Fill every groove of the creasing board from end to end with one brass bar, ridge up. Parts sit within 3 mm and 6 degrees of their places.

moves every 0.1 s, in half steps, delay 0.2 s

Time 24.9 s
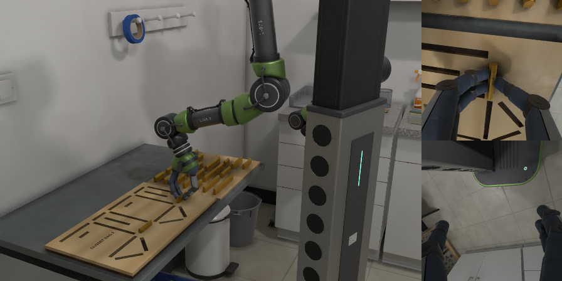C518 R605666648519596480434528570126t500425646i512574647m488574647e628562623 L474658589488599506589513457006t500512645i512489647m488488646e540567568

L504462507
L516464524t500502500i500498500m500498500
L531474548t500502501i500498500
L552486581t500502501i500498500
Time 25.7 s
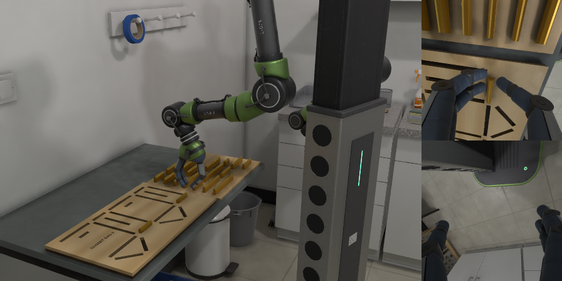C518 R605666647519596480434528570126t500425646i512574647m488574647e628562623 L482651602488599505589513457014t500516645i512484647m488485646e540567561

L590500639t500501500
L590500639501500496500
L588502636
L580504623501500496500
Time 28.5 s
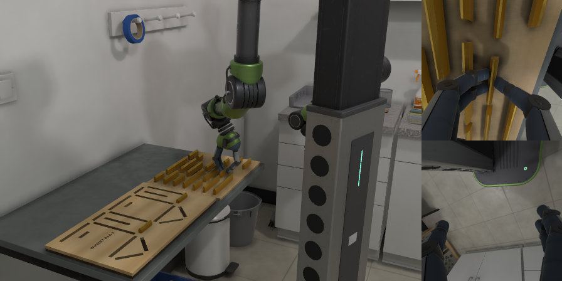C518 R605666648519596480434528570126t500425646i512574647m488574647e628562623 L510658647490599505589511456003t500510643i512490646m488489646e523569576

L479442482500494500500
L459456465500486500500
L431476439500476500500
L411488416500470500500
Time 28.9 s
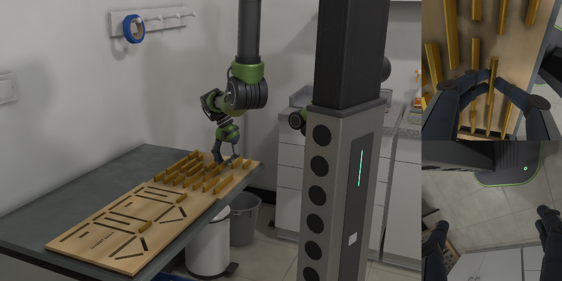C518 R605666648519596480434528570126t500425646i512574647m488574647e628562623 L508650645490599505590511459003t500511644i512490646m488490646e524569572

L401496395500464500500
L403498383500462500500
L408500374499460501500
L415500367499462501500
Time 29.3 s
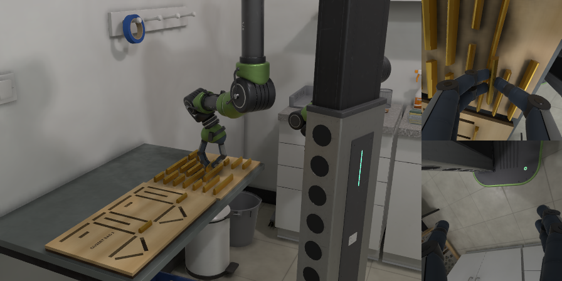C518 R605666648519596480434528570126t500425646i512574647m488574647e628562623 L493649630491600503597510476003t500511644i512490646m488490646e529569565

L428500360499462501500
L439500354499460501500
L453500349499460501500
L465500346499460501500
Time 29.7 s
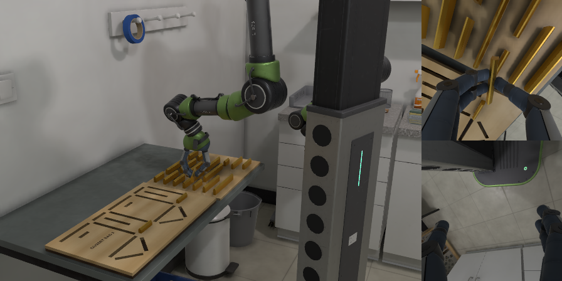C518 R605666648519596480434528570126t500425646i512574647m488574647e628562623 L480649609490600501599510497003t500511644i512490646m488490646e538568564

L476500346497462503500
L487502349496462501500
L496508363496466501500
L502516385497472500500
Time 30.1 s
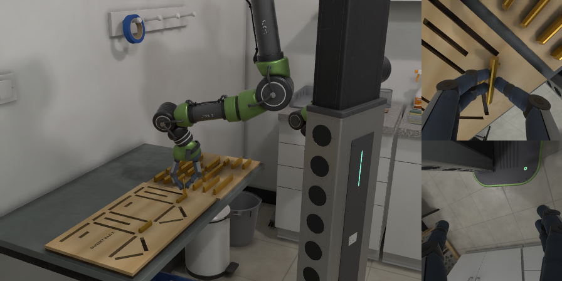C518 R605666647519596480434528570126t500425646i512574647m488574647e628562623 L475649584490599499598510519003t500511644i512490646m488490646e545567571

L504516419497480500500
L503514449
L503508475499494501500
hold
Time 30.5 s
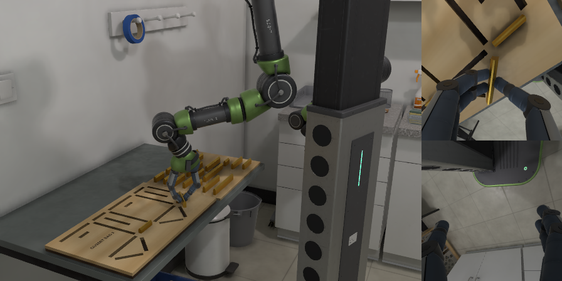C518 R605666647519596480434528570126t500425646i512574647m488574647e628562623 L475651569490599497594510531003t500511644i512490646m488490646e545567576

hold
hold
Lt500476487i500522488m500522489
hold
L500502500
